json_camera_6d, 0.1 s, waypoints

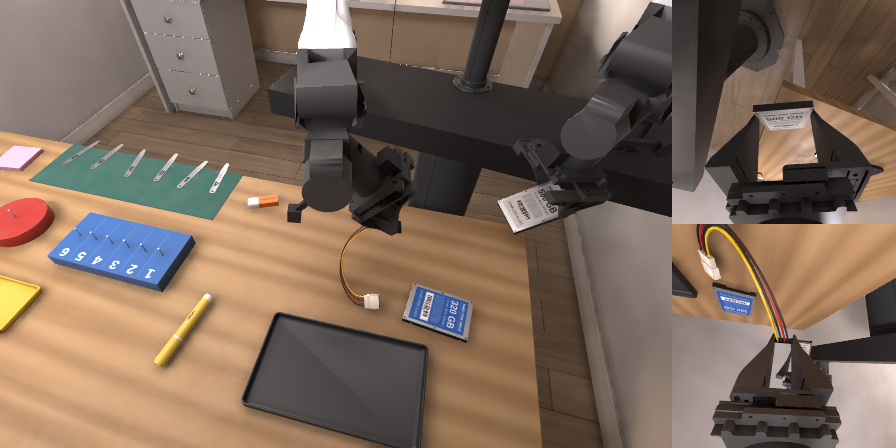R 86 0 574, 73 48 49, 8 -77 64, 23. L 372 -46 609, -19 58 79, 18 81 -55, 69. Camera 530, -2 -66 -75
{"right": {"position": [0.086, 0.000, 0.574], "rotation": [-0.680, 0.429, 0.595, 0.076, -0.765, 0.639], "gripper": 0.023}, "left": {"position": [0.372, -0.046, 0.609], "rotation": [0.966, -0.042, 0.256, 0.182, 0.814, -0.551], "gripper": 0.069}}

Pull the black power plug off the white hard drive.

{"right": {"position": [0.138, 0.014, 0.596], "rotation": [-0.722, 0.445, 0.530, 0.014, -0.756, 0.654], "gripper": 0.013}, "left": {"position": [0.372, -0.046, 0.610], "rotation": [0.965, -0.039, 0.260, 0.181, 0.815, -0.550], "gripper": 0.060}}
